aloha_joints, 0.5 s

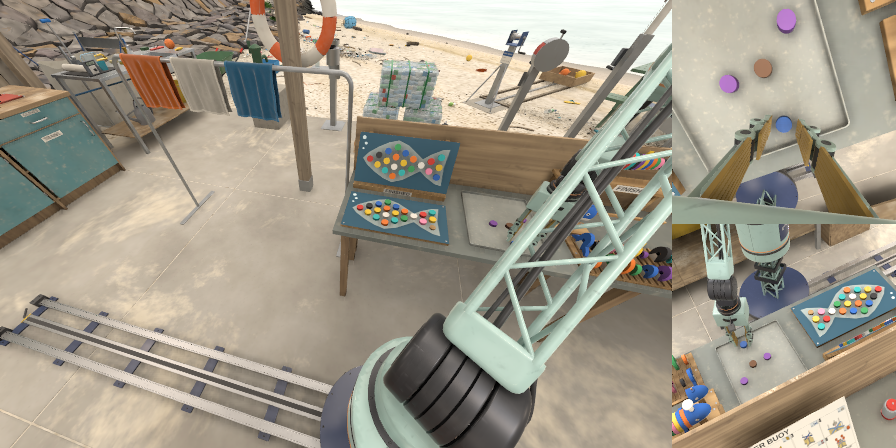R joints 75 48 102 0 30 -4, 233 -758 43, 0 0 -100, -95 -33 0, 46. Torso joints 163. Base. Camera 51 173 772, 60 -32 -73, -46 -89 0
[1.310, 0.843, 1.785, 0.005, 0.516, -0.074, 0.26, 0.163, 0.000, 0.000, 0.000]

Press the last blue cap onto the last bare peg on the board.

[1.310, 0.857, 1.783, 0.004, 0.506, -0.074, 0.04, 0.163, 0.000, 0.000, 0.000]
